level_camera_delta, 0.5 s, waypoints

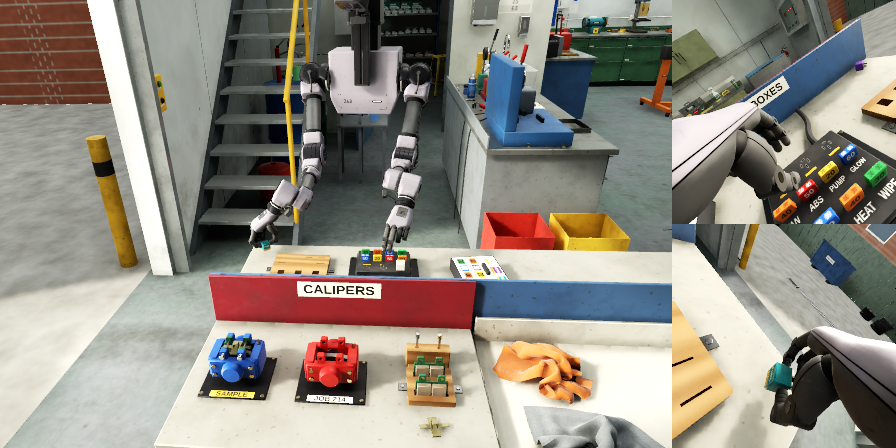R -292 852 1534, 3 100 0, -96 3 -29, 13, tips 15 26 108, 22 64 109, 5 43 71, -11 40 63, -27 38 57. L 152 773 1371, -19 97 -16, 30 21 93, 39, tips 15 -20 124, 23 -74 125, 5 -73 126, -11 -40 63, -27 -38 58. Base. Camera 884, -1 45 89, 100 3 0

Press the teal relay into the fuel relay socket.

R596465485501457454487t501510497i499489495m500500494r500501495l500500497 L428479553496545537501t500501500i500500500m500500499r500500502l500500501 B500500500
